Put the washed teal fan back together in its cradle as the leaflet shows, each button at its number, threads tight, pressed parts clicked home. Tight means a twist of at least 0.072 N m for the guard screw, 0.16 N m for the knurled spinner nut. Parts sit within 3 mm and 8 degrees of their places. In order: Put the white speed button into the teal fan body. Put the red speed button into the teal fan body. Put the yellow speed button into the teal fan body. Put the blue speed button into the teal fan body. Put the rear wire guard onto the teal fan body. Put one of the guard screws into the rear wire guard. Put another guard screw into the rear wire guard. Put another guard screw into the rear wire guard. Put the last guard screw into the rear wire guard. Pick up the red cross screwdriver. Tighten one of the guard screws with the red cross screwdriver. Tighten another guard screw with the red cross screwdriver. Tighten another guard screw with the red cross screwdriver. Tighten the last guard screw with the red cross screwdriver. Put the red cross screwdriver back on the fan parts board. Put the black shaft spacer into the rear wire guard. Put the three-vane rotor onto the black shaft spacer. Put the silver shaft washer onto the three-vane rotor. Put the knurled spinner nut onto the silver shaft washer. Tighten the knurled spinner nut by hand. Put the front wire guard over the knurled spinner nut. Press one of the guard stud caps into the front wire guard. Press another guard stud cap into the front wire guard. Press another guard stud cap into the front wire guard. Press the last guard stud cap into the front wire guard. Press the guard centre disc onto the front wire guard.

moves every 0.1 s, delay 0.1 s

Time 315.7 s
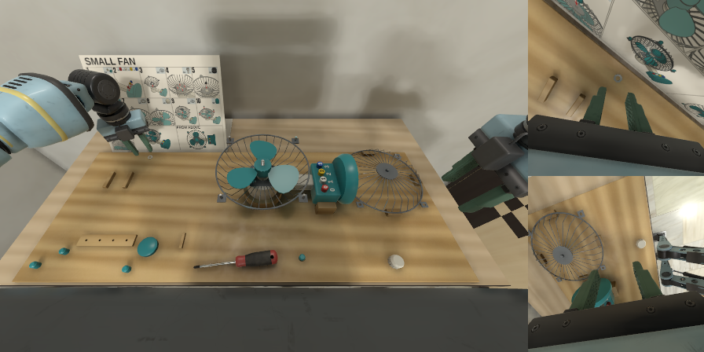C555 R589576291500600500493500400052e643539240 L403616358500600500591500541032e385551283 E500555

L498523509500506500500
L499519506500504500500
L499511503
L499504500500501500500
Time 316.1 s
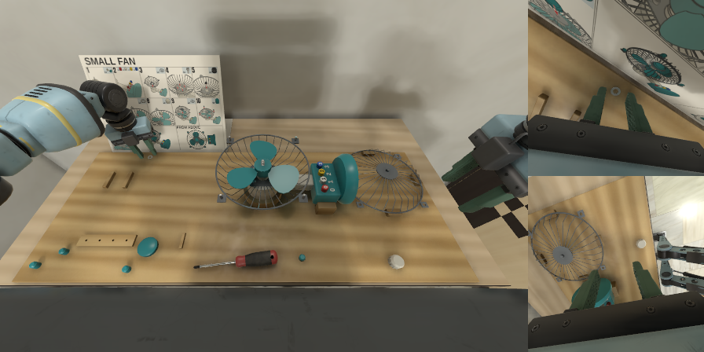C555 R589576291500600500493500400052e643539240 L402624361500600500594500534032e390555286 E500555

L500500500
hold
hold
L500502500
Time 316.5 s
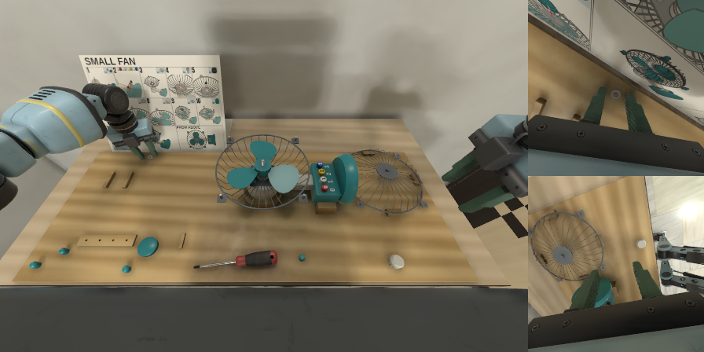C555 R589576291500600500493500400052e643539240 L401625361500600500594500533032e390556286 E500555

L500505500
L500506500
L500505501
L500500500
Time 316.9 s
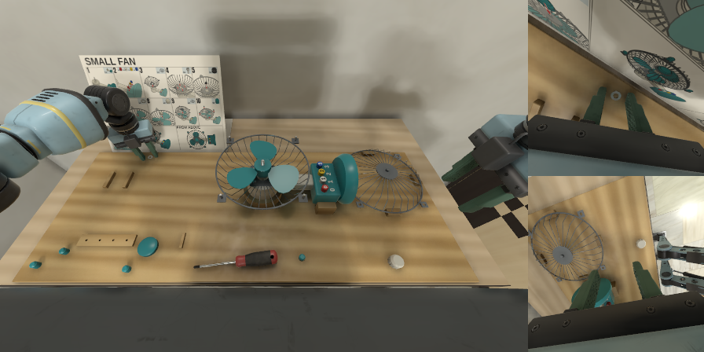C555 R589576292500600500493500400052e643539240 L401626361500600500594500534032e390556286 E500555

hold
hold
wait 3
L500500501500500500468
hold
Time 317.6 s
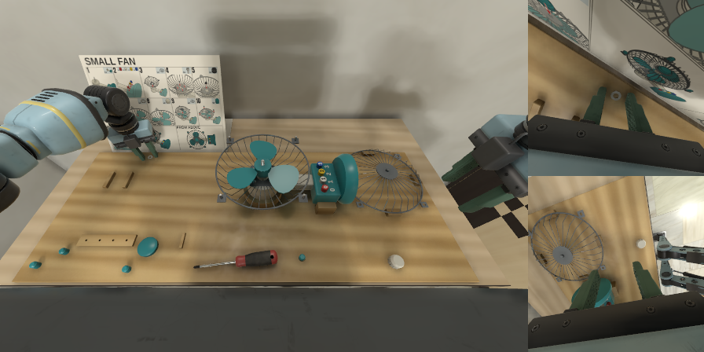C555 R589576291500600500493500400052e643539240 L401626361500600500594500534032e390556286 E500555

hold
hold
hold
hold
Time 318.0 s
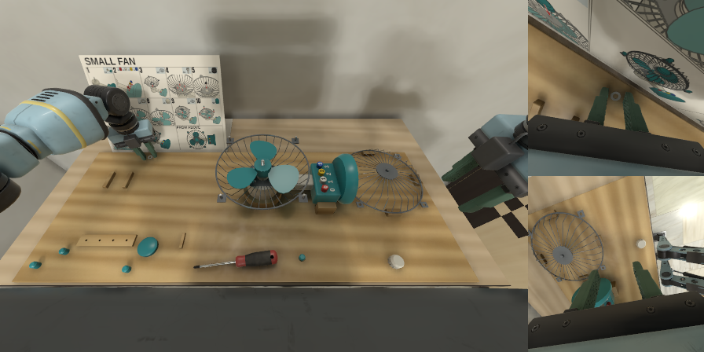C555 R589576291500600500493500400052e643539240 L401626361500600500594500534025e391556286 E500555

hold
hold
L500490500
L502479499
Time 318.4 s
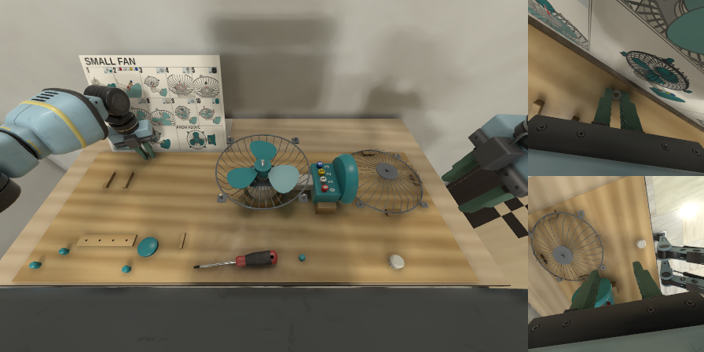C555 R589576291500600500493500400052e643539240 L401626361500600500594500534014e391556286 E500555

L510467496
L520462491
L535466486
L548474482e496489498
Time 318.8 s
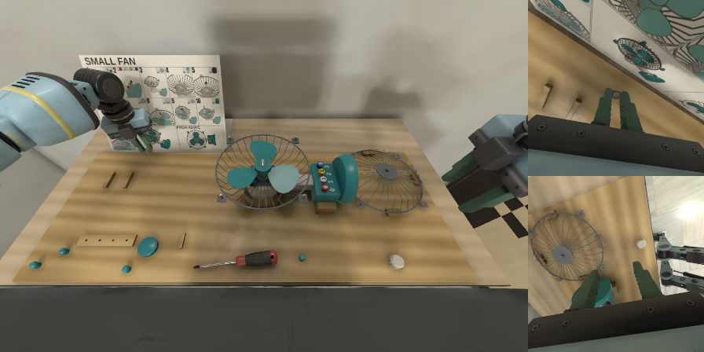C555 R589576291500600500493500400052e643539240 L406614359500600501594500534014e387551285 E500555

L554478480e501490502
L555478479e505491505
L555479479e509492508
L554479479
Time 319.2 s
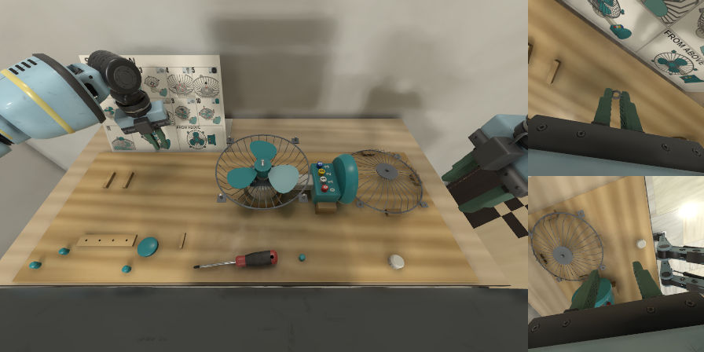C555 R589576291500600500493500400052e643539240 L427603351500600501594500534014e387547285 E500555

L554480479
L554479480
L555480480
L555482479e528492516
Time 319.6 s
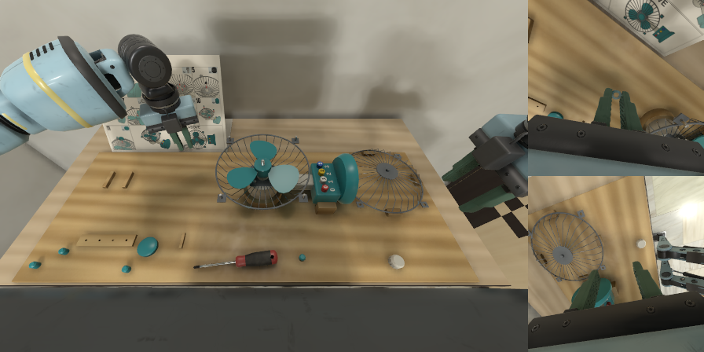C555 R589575291500600500493500400052e643539240 L451594342500600501594500534014e394544290 E500555

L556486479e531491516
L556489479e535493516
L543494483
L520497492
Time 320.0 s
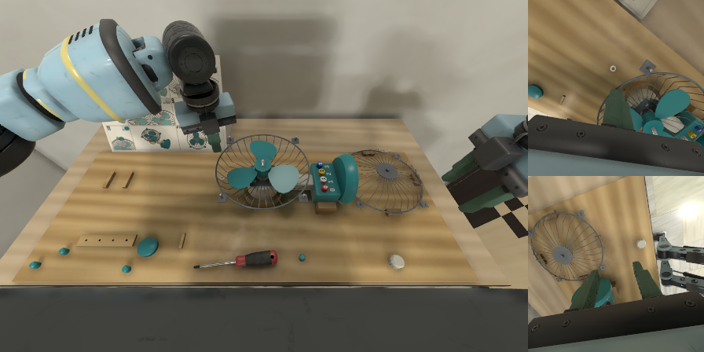C555 R589576291500600500493500400052e643539240 L475588332500600500594500534000e407541297 E500555

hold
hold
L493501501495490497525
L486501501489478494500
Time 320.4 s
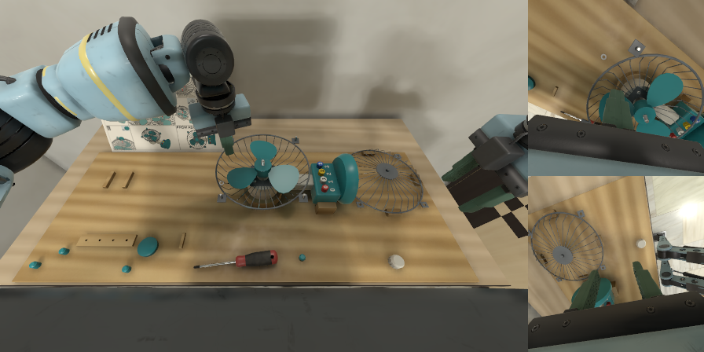C555 R589576291500600500493500400052e643539240 L480587330500600500594500534000e410541298 E500555

L480502502484469490500
L477503504482463486500
L476506506483460483500e465518481
L477512507486462482500e461521475
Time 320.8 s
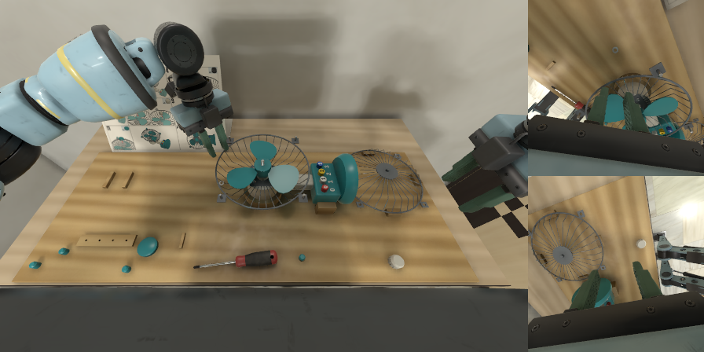C555 R589576291500600500493500400052e643539240 L474587331514598485577499564025e402546294 E500555

L483529506491472485500e470525477
L490546504496483491500e482527482
L496550502498491495500e492524489
L498543501499496497500
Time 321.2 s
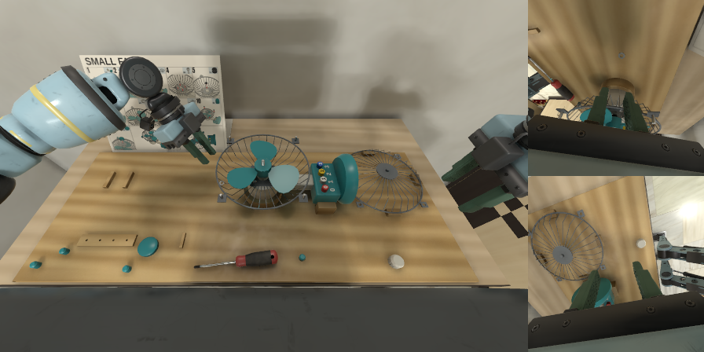C555 R589576292500600500493500400052e643539240 L465600334545587483536500593025e390556285 E500555

L498534501500498499500
L499525501500498499500
L500513501
L500504500
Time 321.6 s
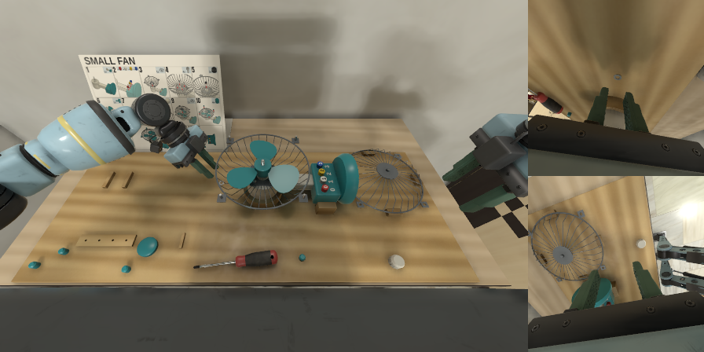C555 R589575291500600500493500400052e643539240 L464613334549586484531500595025e389563283 E500555

L500500500
hold
L500501500
L505507498
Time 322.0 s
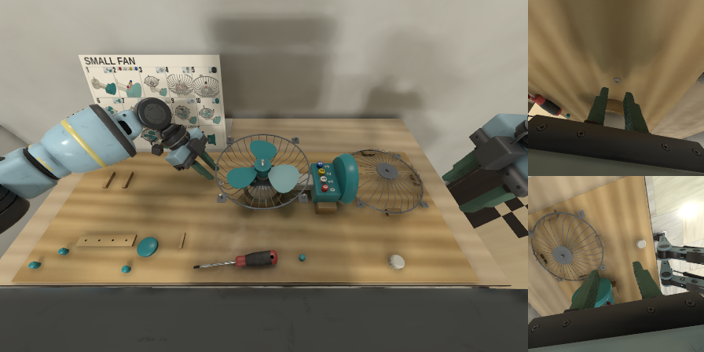C555 R589575291500600500493500400052e643539240 L464616334549586484531500595025e389564283 E500555

L510513497
L510516496
L508513497
L505508499
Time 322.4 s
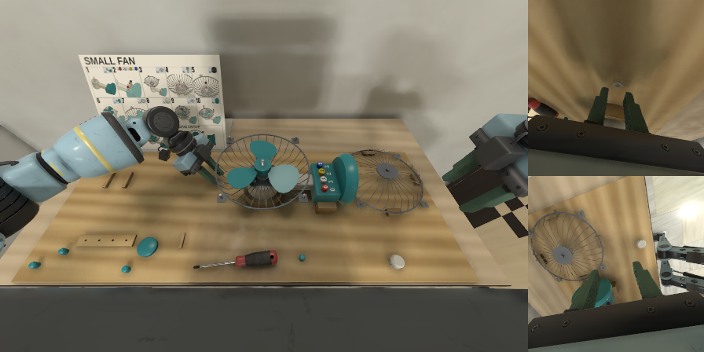C555 R589575291500600500493500400052e643539240 L467620333549586484531500595025e391566283 E500555

hold
L500500500
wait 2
L500502500
L500505500
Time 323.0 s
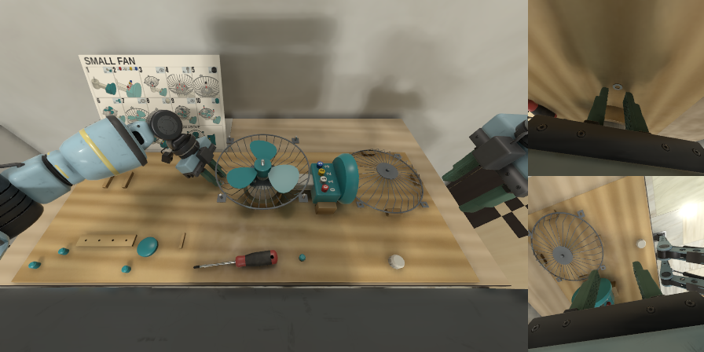C555 R589575291500600500493500400052e643539240 L468622333549586484531500595025e391567283 E500555

L500506500
L500506500
L500506500
L500506500
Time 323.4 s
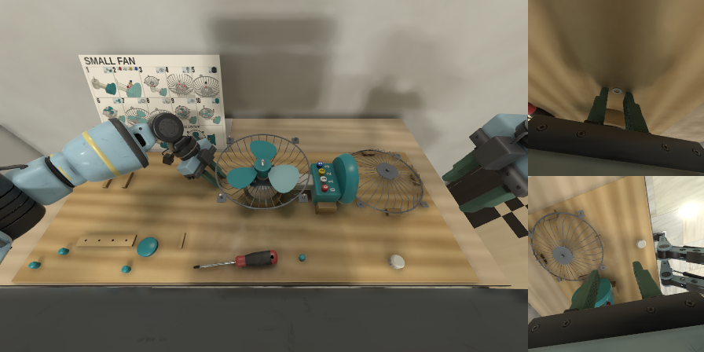C555 R589575291500600500493500400052e643539240 L468625333549586484531500595025e392568283 E500555

L500500500
hold
hold
hold
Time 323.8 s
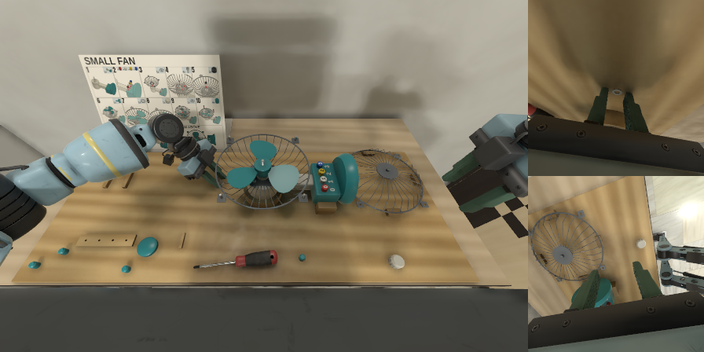C555 R589575291500600500493500400052e643539240 L468625333549586484531500595025e392569283 E500555

hold
hold
L503500500
L506500499501500500475
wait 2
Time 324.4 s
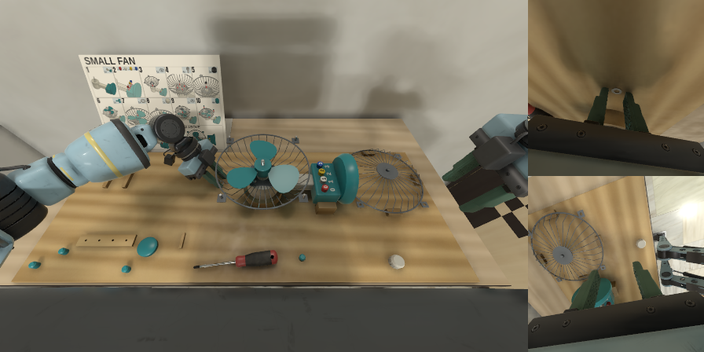C555 R589575291500600500493500400052e643539240 L469625333549586484531500595025e392569283 E500555

hold
hold
hold
L494489502
L488475504
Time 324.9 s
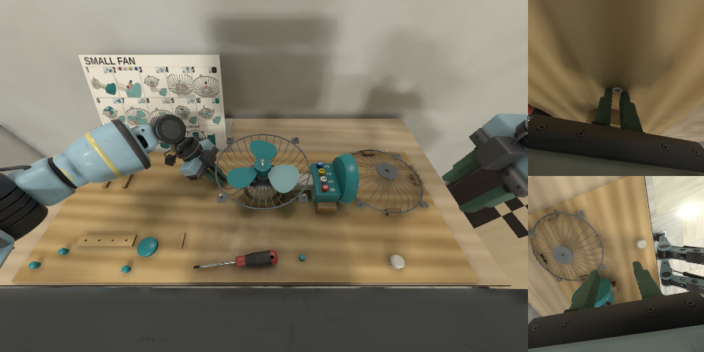C555 R589575291500600500493500400052e643539240 L470625332549586485531499595013e392569283 E500555

L488461504
L492453502
L498447501e495475505
L503446499e498473507
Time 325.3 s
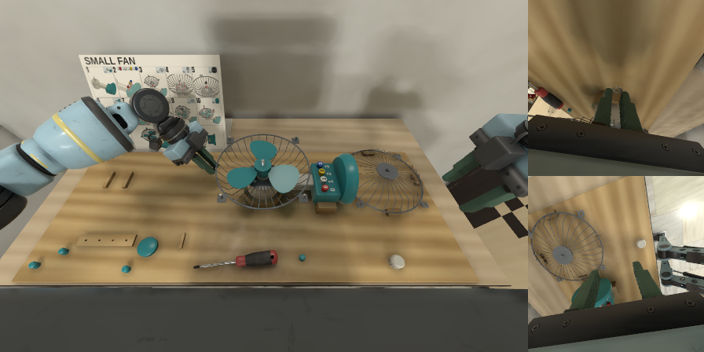C555 R589575291500600500493500400052e643539240 L466610334549586485531499595013e389563283 E500555

L513450496
L523459494
L538474491
L549488488
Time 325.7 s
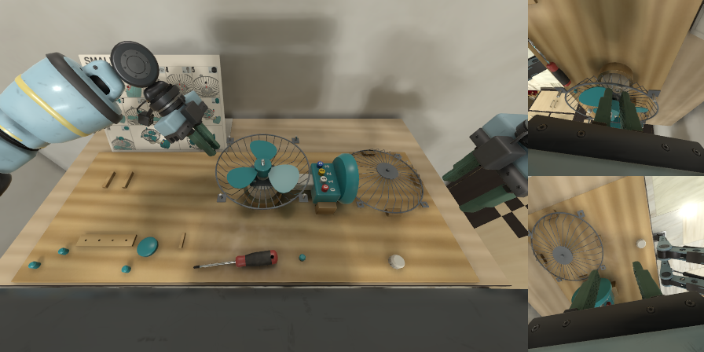C555 R589575291500600500493500400052e643539240 L472587332549586485530499595013e390553287 E500555

L552494487500500501500
L549495488e529495516
L543496490e526495513
L537497491e524497511
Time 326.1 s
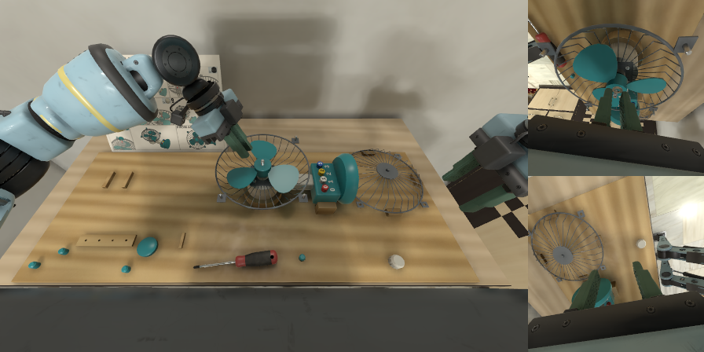C555 R589575291500600500493500400052e643539240 L492584327548586485531500595013e402552293 E500555

L529499493
L521500495
L511500497
hold
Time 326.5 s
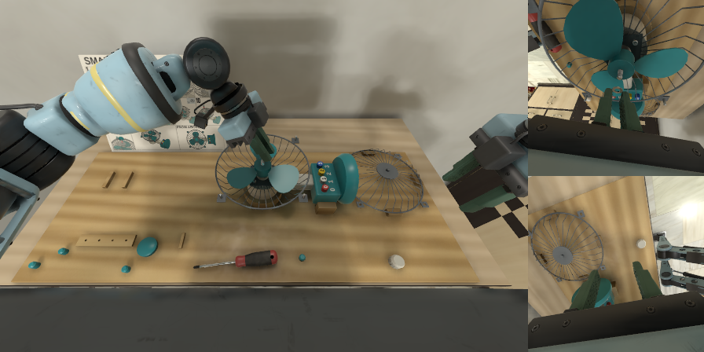C555 R589575291500600500493500400052e643539240 L505584324548586485531500595013e411551297 E500555

hold
hold
L499501500
L497502501
L495503502
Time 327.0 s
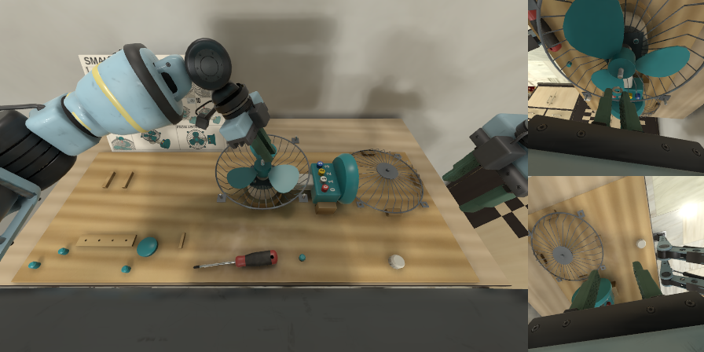C555 R589575291500600500493500400052e643539240 L505584323549586485531500595013e411551297 E500555

L495503502
L495503502
L495502501
L495503501
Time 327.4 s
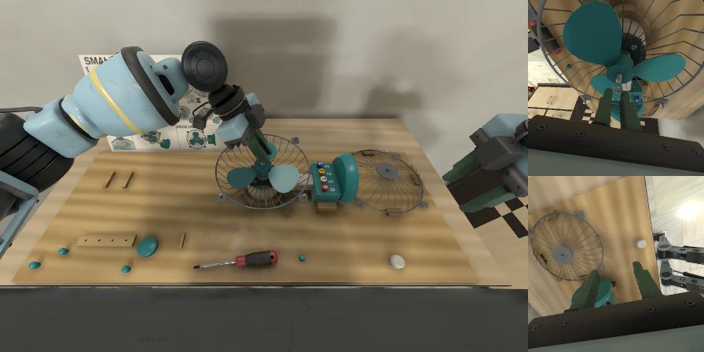C555 R589575291500600500493500400052e643539240 L503585324549586485530500595013e410552297 E500555

L497504501
L500505500
L501506500
L500506500
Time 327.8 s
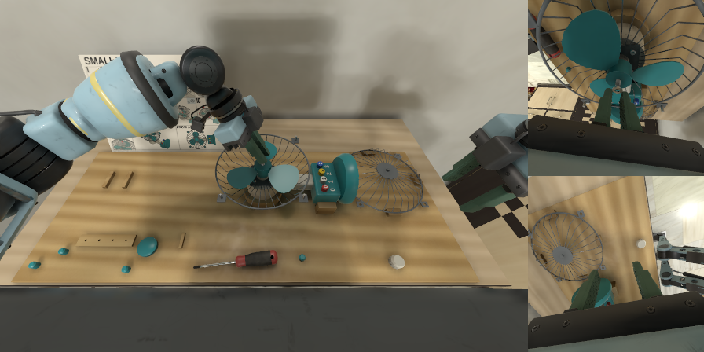C555 R589575291500600500493500400052e643539240 L502587324549586485531500595013e409553296 E500555

L500506500
L499507500
L499498501
hold
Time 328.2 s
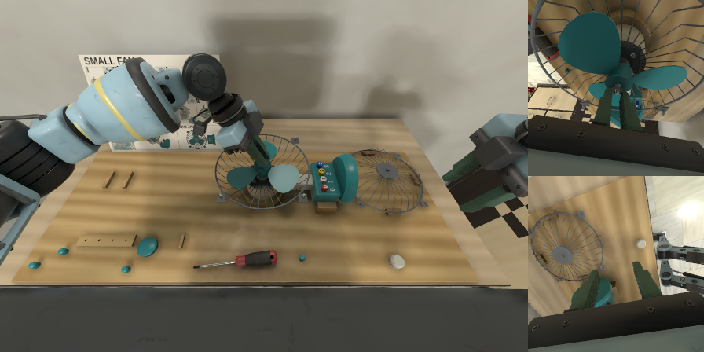C555 R589575291500600500493500400052e643539240 L502589324549586485531500595013e409554296 E500555

L500496500
hold
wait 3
L500501500
L500502500
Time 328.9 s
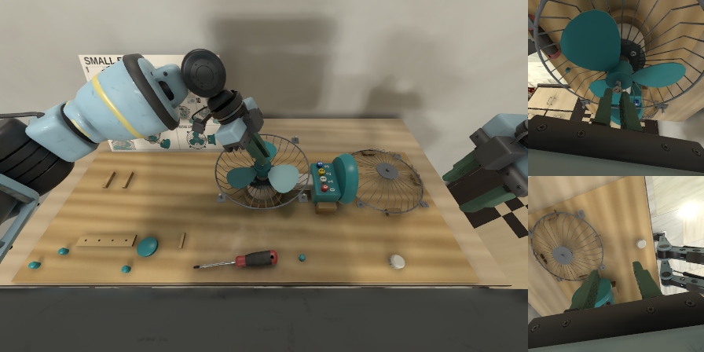C555 R589575291500600500493500400052e643539240 L502588324548586485530500595013e409554296 E500555

L500503500
L500503500
L500503500
L500502500
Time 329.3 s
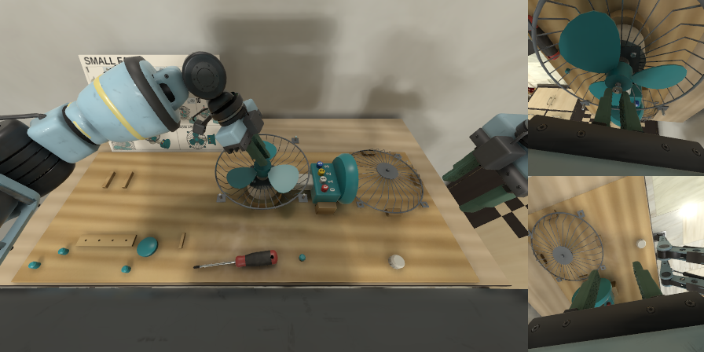C555 R589575291500600500493500400052e643539240 L502589324548586485531500595013e409554296 E500555

hold
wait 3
L500501500
L500504500
L500506500
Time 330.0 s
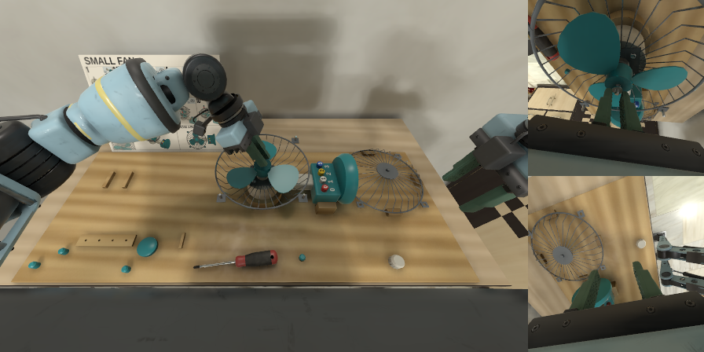C555 R589575291500600500493500400052e643539240 L502589324549586485531500595013e409555296 E500555

L500506501
L500505500
hold
L499503500
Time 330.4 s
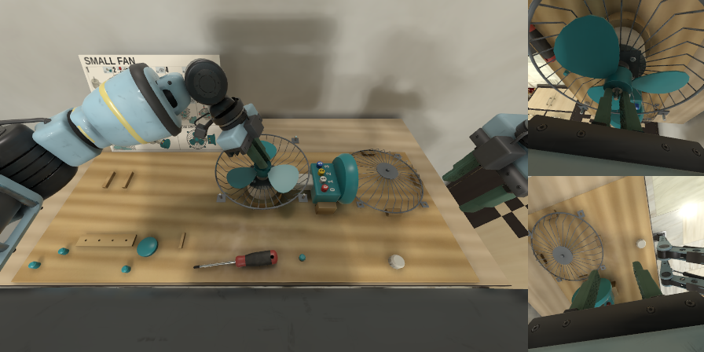C555 R589575291500600500493500400052e643539240 L502591325549586485531500595013e409556296 E500555

L500500500
hold
hold
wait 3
L500500500500500500516
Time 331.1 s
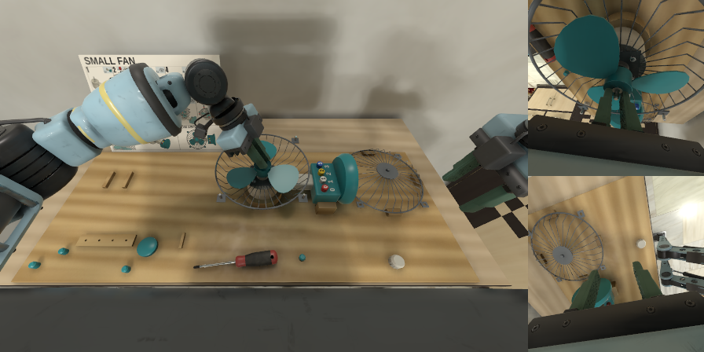C555 R589575291500600500493500400052e643539240 L502591324548586485530500595013e409556296 E500555

hold
hold
hold
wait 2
L500491500
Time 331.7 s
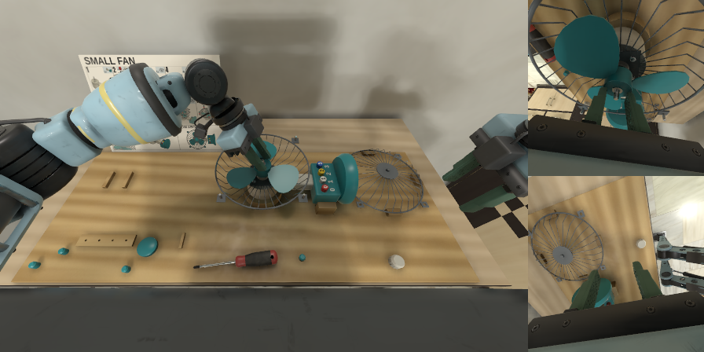C555 R589575291500600500493500400052e643539240 L502591324548586485531500595029e409556296 E500555

L497481499
L482476494501500503500
L464479487502500506500
L450486482503500508500
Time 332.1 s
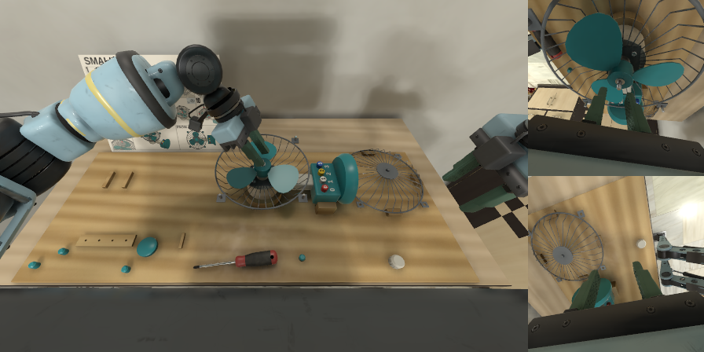C555 R589575291500600500493500400052e643539240 L499585323547587485531500595029e407552295 E500555

L443493479503500509500e457486478
L439496479502500510500
L438495478502500511500
L438495478503500511500
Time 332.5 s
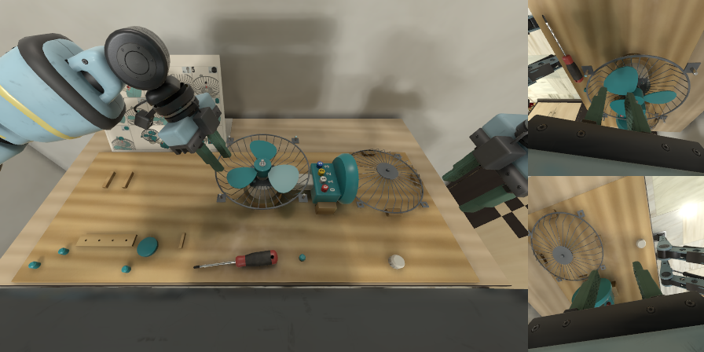C555 R589575291500600500493500400052e643539240 L476580316536593490530499595029e389547287 E500555

L439496478503500510500
L439496478502501510500e463489461
L439495478502501511500e466488459
L439495479502500511500e470491457
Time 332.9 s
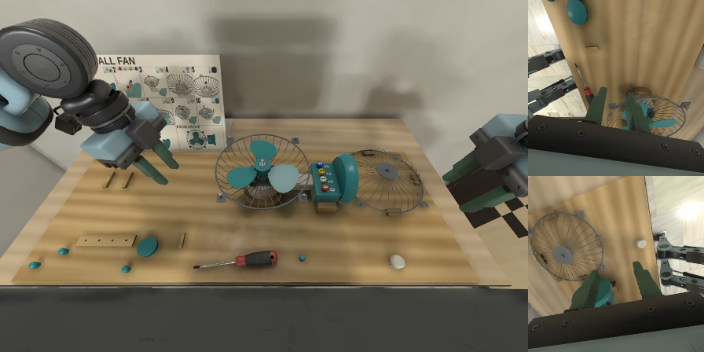C555 R589575291500600500493500400052e643539240 L450578306522597494530499595029e373543272 E500555

L442495479502500510500
L447496481502500509500
L454497484502500508500
L463497487502500507500
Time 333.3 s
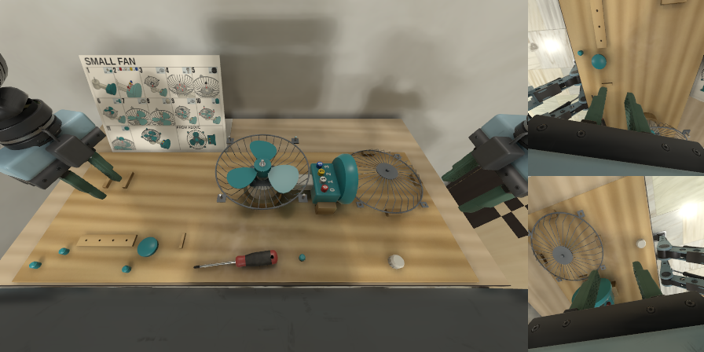C555 R589576291500600500493500400052e643539240 L425576298508600498530499595029e361540254 E500555

L473498490501500505500
L485499495
hold
hold
